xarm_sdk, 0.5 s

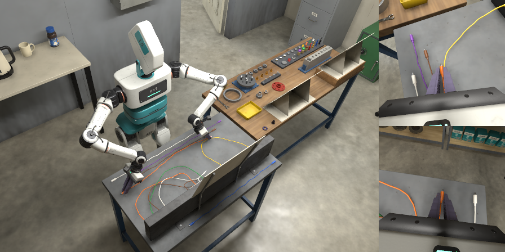R 418 -414 17, 0 -50 -87, -100 0 0, 10. L 404 264 19, 11 49 -87, 98 -20 1, 11. Base. Camera 1400 -822 1716, -50 45 -74, 63 77 4
right.set_servo_cartesian([417.6, -414.0, 16.5, -180.0, -30.0, -89.9])
right.set_gripper_position(69)
left.set_servo_cartesian([404.1, 264.1, 19.5, 179.4, -30.0, 78.4])
left.set_gripper_position(70)
base.move(0.0, 0.0, 0.0)

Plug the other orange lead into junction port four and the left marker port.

right.set_servo_cartesian([427.6, -405.3, 37.6, -179.4, -30.0, -85.7])
right.set_gripper_position(2)
left.set_servo_cartesian([413.0, 264.1, 38.4, 180.7, -30.2, 74.3])
left.set_gripper_position(2)
base.move(0.1, 0.0, 0.0)
